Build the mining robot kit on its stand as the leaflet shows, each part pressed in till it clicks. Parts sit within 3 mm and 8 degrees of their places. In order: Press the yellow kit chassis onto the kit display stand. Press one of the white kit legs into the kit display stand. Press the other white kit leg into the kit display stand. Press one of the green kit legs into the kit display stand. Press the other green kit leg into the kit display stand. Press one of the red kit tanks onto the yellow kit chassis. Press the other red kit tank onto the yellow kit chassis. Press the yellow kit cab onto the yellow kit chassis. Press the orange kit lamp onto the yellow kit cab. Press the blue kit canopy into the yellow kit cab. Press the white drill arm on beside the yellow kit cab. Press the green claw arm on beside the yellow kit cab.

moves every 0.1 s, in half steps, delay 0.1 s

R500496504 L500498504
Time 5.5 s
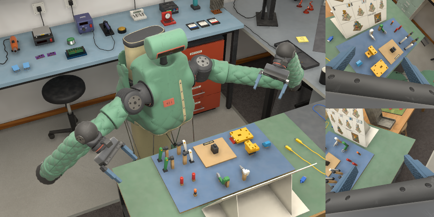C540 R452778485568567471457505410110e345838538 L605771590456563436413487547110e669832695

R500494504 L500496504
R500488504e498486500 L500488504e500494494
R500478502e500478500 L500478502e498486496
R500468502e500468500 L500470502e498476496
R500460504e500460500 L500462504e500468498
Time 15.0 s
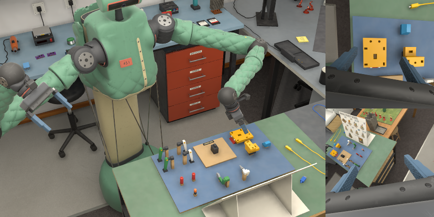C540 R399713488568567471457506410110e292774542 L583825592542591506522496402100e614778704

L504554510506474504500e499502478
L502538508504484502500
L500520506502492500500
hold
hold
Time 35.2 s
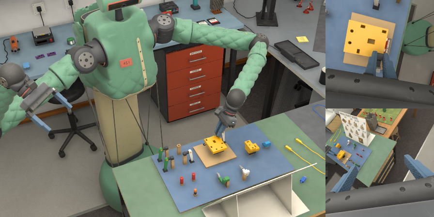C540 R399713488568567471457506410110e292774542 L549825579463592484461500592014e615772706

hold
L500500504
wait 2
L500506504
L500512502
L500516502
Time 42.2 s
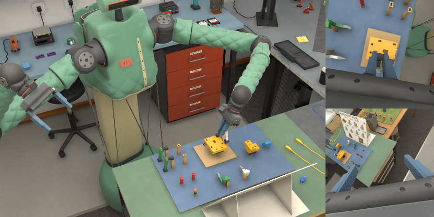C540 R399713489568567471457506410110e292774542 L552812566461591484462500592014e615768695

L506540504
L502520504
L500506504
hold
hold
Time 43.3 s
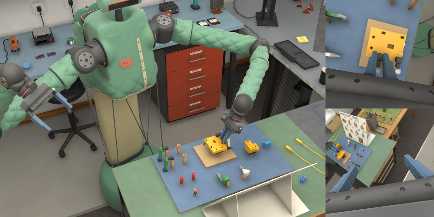C540 R399713488568567471457506410110e292774542 L554823567461591484462500592014e615773697

L502516502
hold
L500502502
hold
hold
L500506502
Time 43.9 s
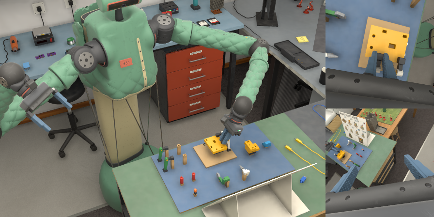C540 R399713489568567471457506410110e292774542 L554826567461591484462500592014e614774697

L500510502
L500516502
L500520502
L500522502
hold
L500514502
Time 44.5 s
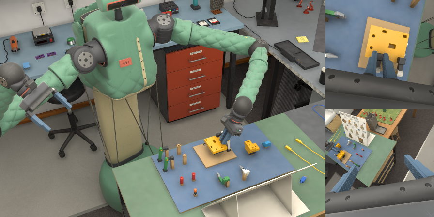C540 R399713489568567471457506410110e292774542 L554826567461590483462500592014e614775697

L500504502
L500500502
L500496502
hold
hold
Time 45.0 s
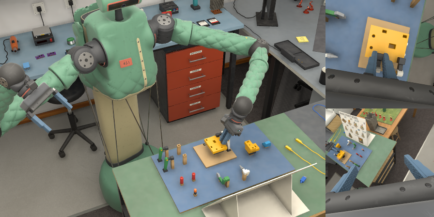C540 R399713488568567471457506410110e292773542 L554826567461591484462500592014e614775697

L500494502500500500516
hold
hold
L500498504
L500496504
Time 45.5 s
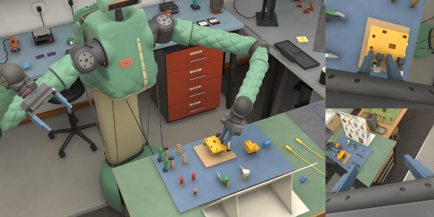C540 R399713488568567471457506410110e292774542 L554826567461591484462500592030e614775697

L500482504
L496464502e501486486
L472456501e501482476
L442456498
L416470495
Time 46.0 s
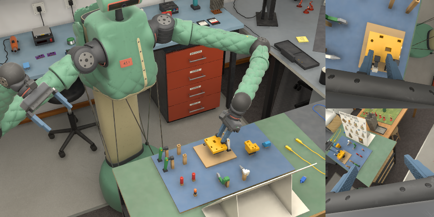C540 R399713489568567471457506410110e292774542 L550819567461591484462500592030e615772696

L400484494
L394494494
L390498494500500500500
L390502496
L392506496500500498500e477512421
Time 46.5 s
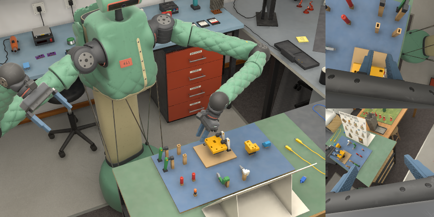C540 R399713488568567471457506410110e292774542 L524816564461591484462500592030e612773682

L390508496
L392508494
L396512496
L404514496500500500500
L424514497
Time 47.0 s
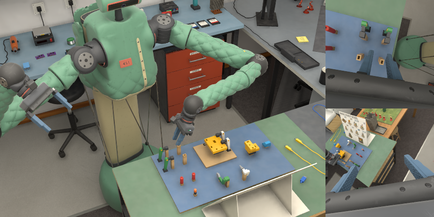C540 R399713488568567471457506410110e292773542 L495820562462591484462500592030e606777662

L452512500
L478508503
hold
hold
L500496502
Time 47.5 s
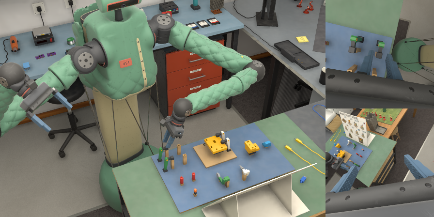C540 R399713489568567471457506410110e292773542 L486822561463591484462500592030e601781654

hold
hold
L500512504
L500524504
L500530504e496512498
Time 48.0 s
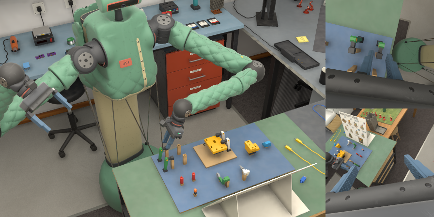C540 R399713488568567471457506410110e292773542 L486825561462591484462500592030e601783654

L502526502
L502516502
hold
hold
L500498504500500500470
hold
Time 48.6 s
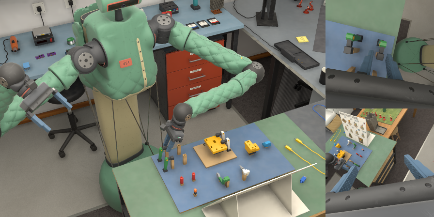C540 R399713488568567471457506410110e292773542 L486829561462591484462500592030e601784654

hold
hold
hold
hold
L500482502
L500466502
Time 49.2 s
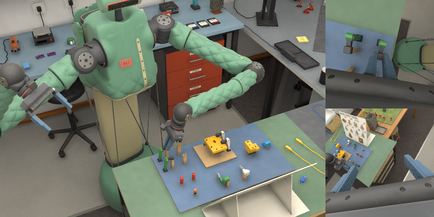C540 R399713488568567471457506410110e292773542 L486829561462591485462500592014e601784654

L504444504
L510426506
L528414509
L551414514
L577432521
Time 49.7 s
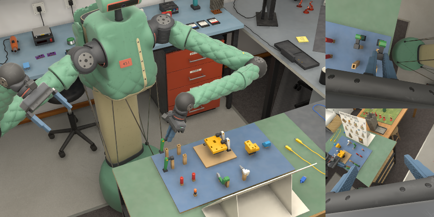C540 R399713488568567471457506410110e292773542 L491812562463591484461500592014e603776655

L593462525
L605490526e531484581
L605512526
L603528526
L599540526
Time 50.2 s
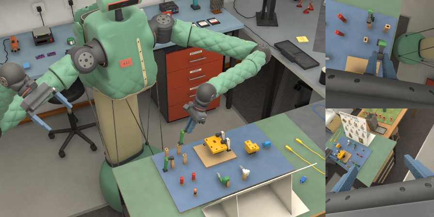C540 R399713489568567471457506410110e292773542 L515807568462591484462500592014e612769675

L589548523
L577552521
L555546516
L532536511
L514518503
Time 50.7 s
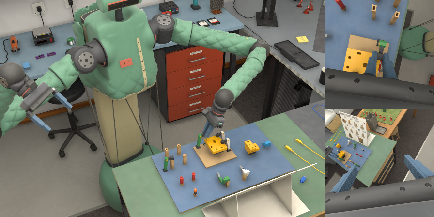C540 R399713489568567471457506410110e292774542 L535820573462591484462500592014e614773693

hold
hold
hold
L498500504
L498504506498500500500
L498510504
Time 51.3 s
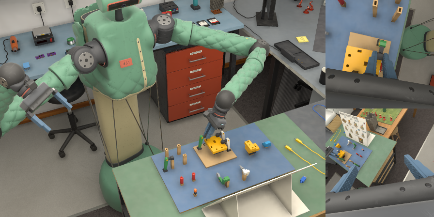C540 R399713488568567471457506410110e292774542 L536822573462591484462500592014e614774694

L500516502
L500518502
L500516504e498504492
L500510504
hold
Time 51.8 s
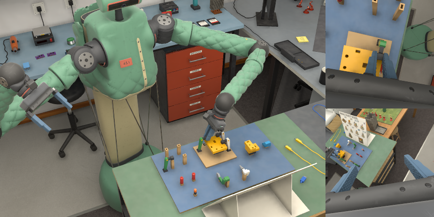C540 R399713488568567471457506410110e292774542 L536826573463591484462501592014e614776695

hold
hold
L500506502
L500512502
L500516502
L500520504
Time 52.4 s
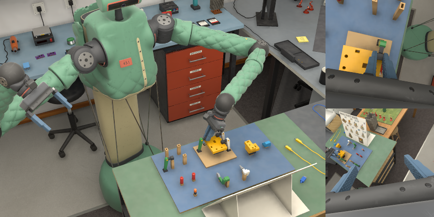C540 R399713489568567471457506410110e292774542 L536826573462591484462501592014e614776695

L500522504
hold
L500514504
L500504504
L498500504
L498496504
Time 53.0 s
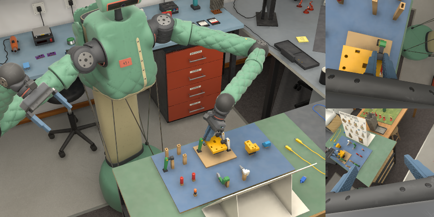C540 R399713488568567471457506410110e292773542 L536826573462591484462501592014e614776695

hold
hold
hold
hold
L500496504500500500516
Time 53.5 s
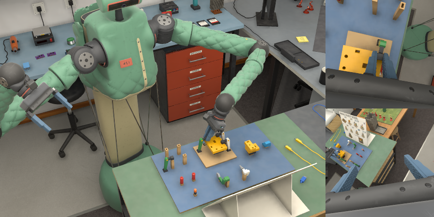C540 R399713488568567471457506410110e292774542 L536826573462591484462501592014e614776695

hold
hold
hold
L500494502
L500482502
L496466500
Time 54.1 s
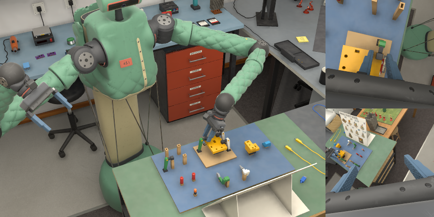C540 R399713489568567471457506410110e292774542 L535826574462591484462501592030e614776695

L478462487
L455466472
L434474458e485502414
L420480449500500502500e480504405
L414488447
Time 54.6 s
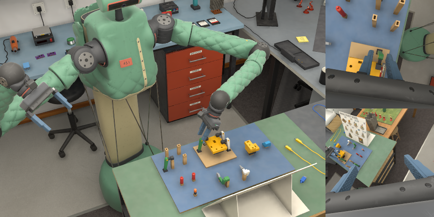C540 R399713488568567471457506410110e292774542 L527818568462591484462500592030e613774684

L412492447
L412498447
L412502445498500502500
L420508451
L428514457
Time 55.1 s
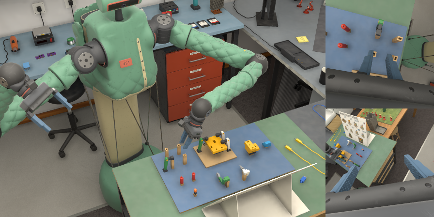C540 R399713488568567471457506410110e292773542 L504817553461591484462500592030e605777660

L453518472e470514447
L474520487e481510469
L492512496
hold
hold
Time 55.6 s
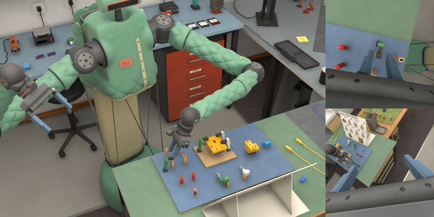C540 R399713488568567471457506410110e292773542 L493822545461591484462500592030e599780648

hold
L500512504
L500526504
L500530504
L500526504
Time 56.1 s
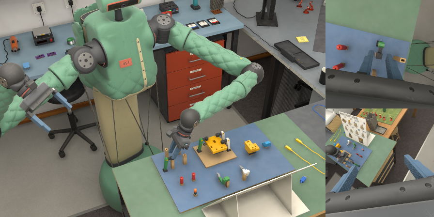C540 R399713488568567471457506410110e292773542 L493825545461591484462500592030e599782649

L500514504
hold
L500498502
L500498502500500500470
hold
hold
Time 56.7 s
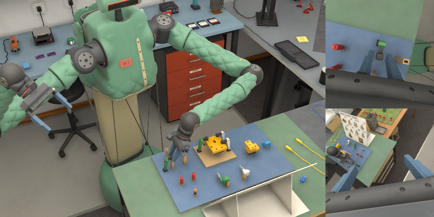C540 R399713488568567471457506410110e292773542 L493829545461591484462500592030e598784649

hold
hold
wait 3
L500484504
L502466504
L504444504
